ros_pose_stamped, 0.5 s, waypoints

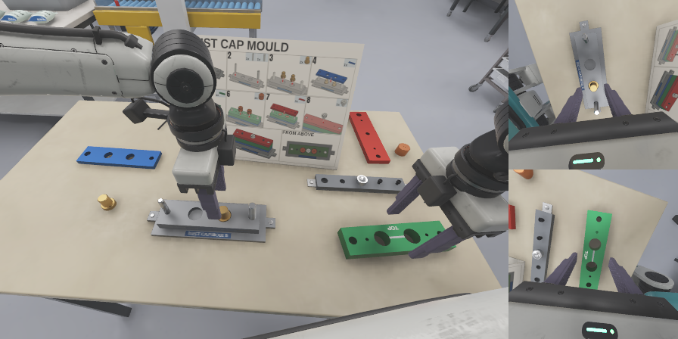R 269 -336 61, 0 0 -100, -99 10 0, 78. L 382 19 95, 0 0 -100, 97 -24 0, 54. Base. Camera 145 -14 467, 62 -11 -77, -18 -98 0
right_pose: {position: {x: 0.2694, y: -0.3365, z: 0.0607}, orientation: {x: -0.670, y: 0.743, z: 0.001, w: 0.001}}
right_gripper: {position: 0.0780}
left_pose: {position: {x: 0.3824, y: 0.0186, z: 0.0953}, orientation: {x: 0.787, y: 0.617, z: 0.000, w: 0.002}}
left_gripper: {position: 0.0537}
base: {forward: 0.0000, left: 0.0000, turn_left: 0.000}

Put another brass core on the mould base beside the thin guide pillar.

right_pose: {position: {x: 0.2693, y: -0.3364, z: 0.0606}, orientation: {x: -0.670, y: 0.743, z: 0.001, w: 0.001}}
left_pose: {position: {x: 0.4406, y: 0.1908, z: 0.1065}, orientation: {x: 0.787, y: 0.616, z: 0.000, w: 0.001}}
base: {forward: -0.0002, left: 0.0000, turn_left: 0.000}
